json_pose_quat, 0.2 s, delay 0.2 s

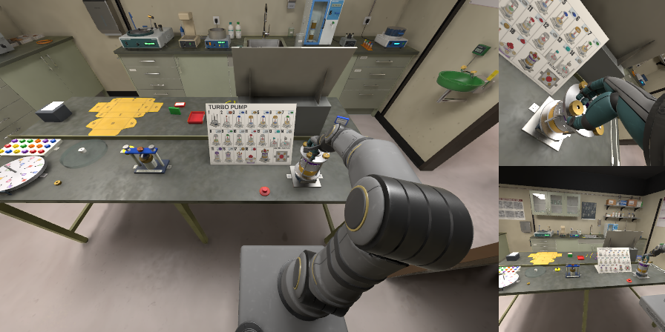R 486 -89 202, 4 0 -100, 100 -7 4, 34, tips 13 16 105, 20 63 105, 6 63 105. Base. Head 0 50. Camera 16 159 687, 64 0 -77, 0 -100 0
{"arm": {"position": [0.486, -0.089, 0.202], "rotation": [0.014, 0.731, 0.682, 0.012], "gripper": 0.034, "thumb": [0.013, 0.016, 0.105], "index": [0.020, 0.063, 0.105], "middle": [0.006, 0.063, 0.105]}, "base": [0.000, 0.000, 0.000], "head": [0.001, 0.872]}

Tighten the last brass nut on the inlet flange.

{"arm": {"position": [0.489, -0.088, 0.204], "rotation": [0.009, 0.378, 0.926, 0.022], "gripper": 0.035, "thumb": [0.012, 0.017, 0.105], "middle": [0.006, 0.062, 0.105]}}
